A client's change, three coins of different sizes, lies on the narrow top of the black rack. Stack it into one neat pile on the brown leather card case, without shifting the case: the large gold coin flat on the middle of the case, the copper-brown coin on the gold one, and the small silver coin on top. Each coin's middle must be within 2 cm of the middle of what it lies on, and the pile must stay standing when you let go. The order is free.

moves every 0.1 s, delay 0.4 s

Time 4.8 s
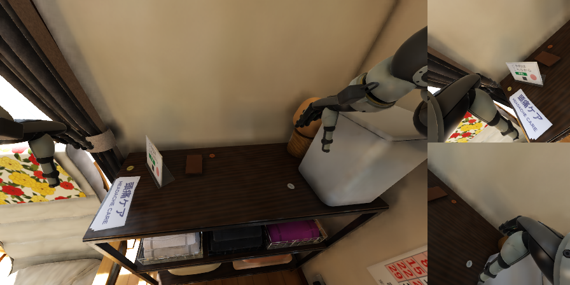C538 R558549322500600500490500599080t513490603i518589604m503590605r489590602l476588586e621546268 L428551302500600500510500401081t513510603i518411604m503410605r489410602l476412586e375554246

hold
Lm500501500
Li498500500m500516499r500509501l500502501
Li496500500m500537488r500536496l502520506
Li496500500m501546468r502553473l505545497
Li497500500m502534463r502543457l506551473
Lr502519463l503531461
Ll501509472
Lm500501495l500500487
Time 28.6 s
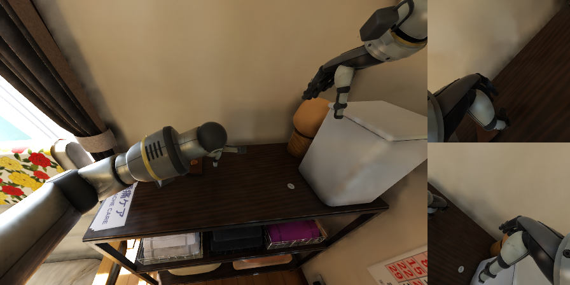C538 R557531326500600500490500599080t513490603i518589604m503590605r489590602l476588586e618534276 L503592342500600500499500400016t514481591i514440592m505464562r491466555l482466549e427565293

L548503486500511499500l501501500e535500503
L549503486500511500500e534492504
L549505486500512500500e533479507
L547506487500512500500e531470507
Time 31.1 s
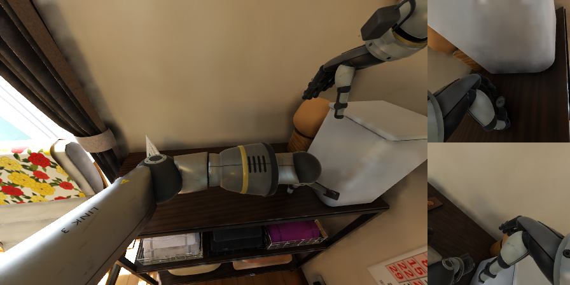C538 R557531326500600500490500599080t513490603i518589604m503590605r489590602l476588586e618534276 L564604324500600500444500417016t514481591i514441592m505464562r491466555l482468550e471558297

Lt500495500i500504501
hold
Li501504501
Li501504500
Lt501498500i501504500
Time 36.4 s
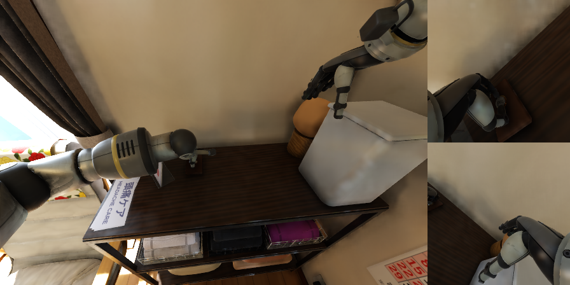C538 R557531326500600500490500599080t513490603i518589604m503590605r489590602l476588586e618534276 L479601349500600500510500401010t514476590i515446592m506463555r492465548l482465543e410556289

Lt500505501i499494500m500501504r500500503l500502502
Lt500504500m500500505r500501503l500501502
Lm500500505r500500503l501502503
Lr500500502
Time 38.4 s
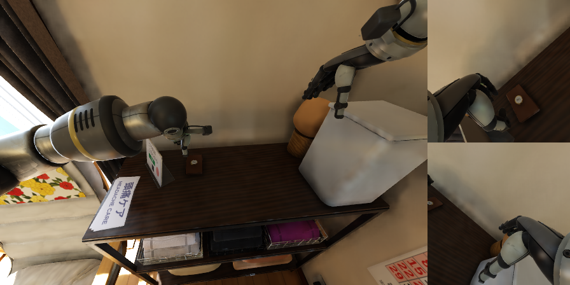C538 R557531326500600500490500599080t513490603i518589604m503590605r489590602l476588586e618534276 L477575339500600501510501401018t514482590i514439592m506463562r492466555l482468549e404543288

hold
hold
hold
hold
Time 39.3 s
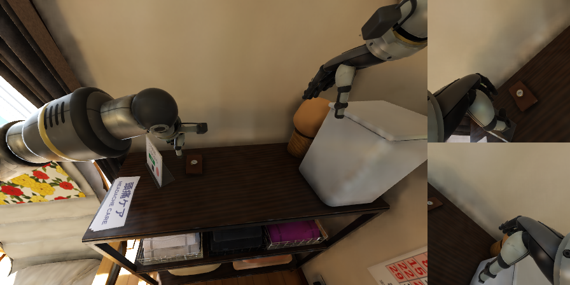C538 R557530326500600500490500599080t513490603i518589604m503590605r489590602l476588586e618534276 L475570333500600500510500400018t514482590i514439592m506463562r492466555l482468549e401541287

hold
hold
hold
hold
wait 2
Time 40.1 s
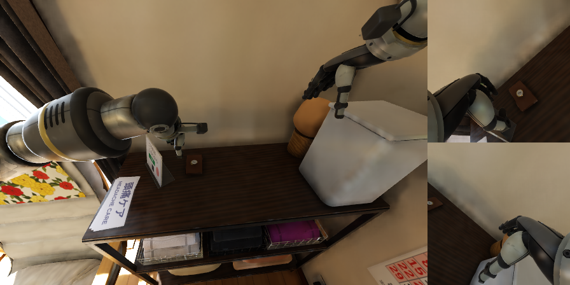C538 R557530326500600500490500599080t513490603i518589604m503590605r489590602l476588586e618534276 L475570333500600500510500400018t514482590i514439592m506463562r492466555l482468549e401541287

done
